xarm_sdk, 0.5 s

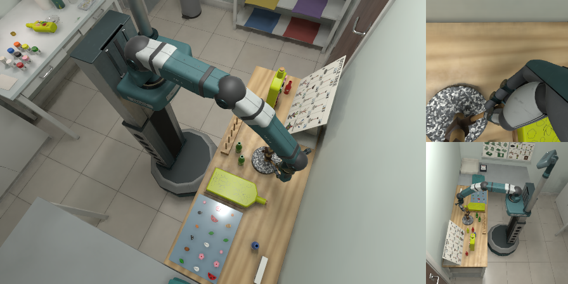R 640 -34 144, -48 47 -74, 45 -60 -66, 0, tips 15 39 124, 21 51 125, 4 52 126. Base. Camera 550 -421 1163, -21 35 -91, 91 41 -6
arm.set_servo_cartesian([640.1, -34.5, 143.6, -138.3, 4.3, 40.6])
arm.set_gripper_position(0)
arm.move_thumb(15.2, 39.2, 123.9)
arm.move_index(21.5, 50.6, 124.6)
arm.move_middle(3.7, 52.1, 125.5)
base.move(0.0, 0.0, 0.0)

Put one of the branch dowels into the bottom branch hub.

arm.set_servo_cartesian([639.8, -34.3, 143.3, -138.2, 4.3, 40.4])
arm.set_gripper_position(218)
arm.move_thumb(15.2, 26.9, 123.9)
arm.move_index(21.5, 67.5, 125.4)
arm.move_middle(3.6, 67.3, 125.5)
